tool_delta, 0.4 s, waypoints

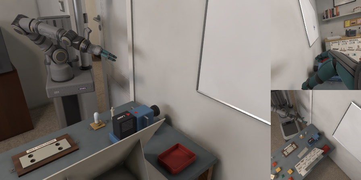R -129 374 1064, 77 55 33, 43 -7 -90, 76, tips 13 -5 105, 18 84 105, 3 84 105. Base. Camera 700, -1 47 88, 100 3 0

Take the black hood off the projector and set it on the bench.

R395633497497470491499t500500500i500499500m500500500
